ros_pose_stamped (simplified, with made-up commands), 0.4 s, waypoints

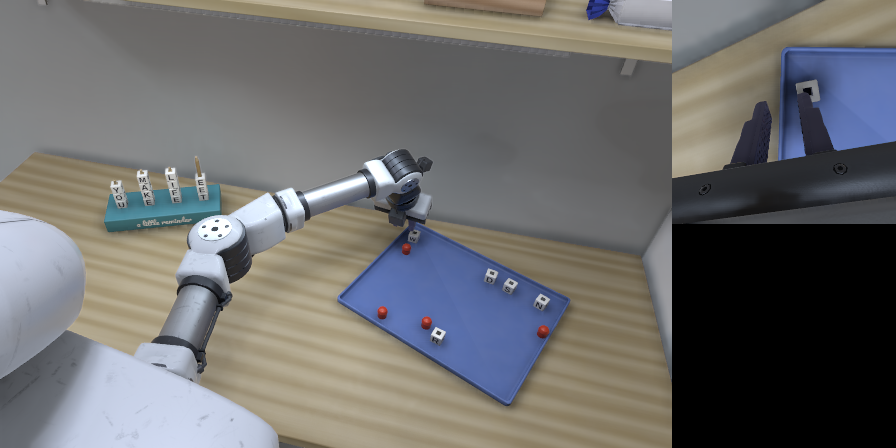R 969 -122 58, 40 -1 -92, -4 -100 -1, 26. Base. Camera 91 -289 867, 69 26 -68, 36 -93 2
pose: {position: {x: 0.9695, y: -0.1223, z: 0.0580}, orientation: {x: 0.979, y: -0.022, z: 0.204, w: 0.002}}
gripper: {position: 0.0263}
base: {forward: 0.0000, left: 0.0000, turn_left: 0.000}

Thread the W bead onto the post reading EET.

pose: {position: {x: 0.9734, y: -0.1466, z: 0.0519}, orientation: {x: 0.977, y: -0.034, z: 0.208, w: 0.004}}
